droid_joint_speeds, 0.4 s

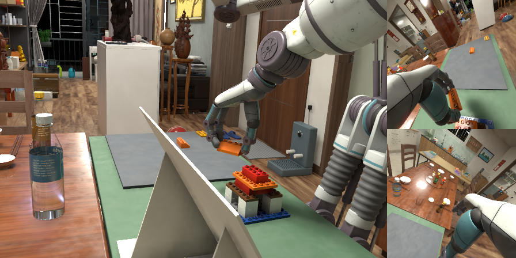R joints 74 47 -46 119 54 -101 53, 639 -187 514, 0 0 -100, 100 0 0, 119, tips 21 -14 152, 30 130 154, 6 130 155. L joints 103 64 -134 118 49 -18 30, 515 238 141, 2 -1 -100, -66 75 -2, 55, tips 22 -21 153, 34 -98 155, 9 -94 154. Torso joints 566. Camera 779 1088 398, -19 -95 -25, -98 18 5

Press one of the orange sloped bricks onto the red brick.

[0.01, 0.00, 0.00, 0.00, 0.00, 0.00, 0.00, 0.00, 0.000, 0.000, 0.000, 0.000, 0.000, 0.000, 0.000, 0.000, 0.000, 0.38, -0.12, -0.48, -0.07, 1.06, 0.32, -1.19, 0.66, 0.000, 0.000, 0.000, 0.000, 0.000, 0.000, 0.000, 0.000, 0.000, -0.002]
